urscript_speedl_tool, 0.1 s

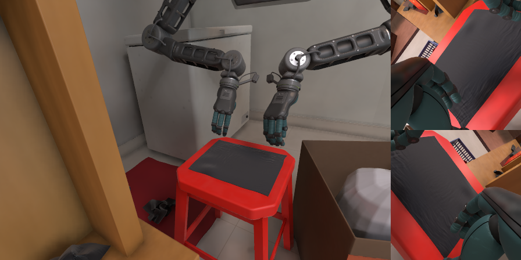R 76 306 653, -14 98 14, -32 9 -94, 37, tips 15 21 124, 21 73 126, 4 73 125, -13 74 122. L 227 305 556, 17 98 -8, 75 -8 66, 38, tips 15 -21 124, 21 -73 125, 4 -74 125, -13 -74 122. Base. Camera 819, -4 42 91, 100 9 0

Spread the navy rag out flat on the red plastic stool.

speedl(in_tool([-0.002, 0.019, 0.019, 0.01, -0.06, 0.00]), a=5) # right
rq_move(154) # right
set_thumb([0.000, 0.000, 0.000]) # right
set_index([0.000, 0.000, 0.000]) # right
set_middle([0.000, 0.000, 0.000]) # right
set_ring([0.000, 0.000, 0.000]) # right
speedl(in_tool([-0.008, -0.019, 0.021, 0.00, -0.05, 0.04]), a=5) # left
rq_move(155) # left
set_thumb([0.000, 0.000, 0.000]) # left
set_index([0.000, 0.000, 0.000]) # left
set_middle([0.000, 0.000, 0.000]) # left
set_ring([0.000, 0.000, 0.000]) # left
set_base([0.000, 0.000, 0.00])
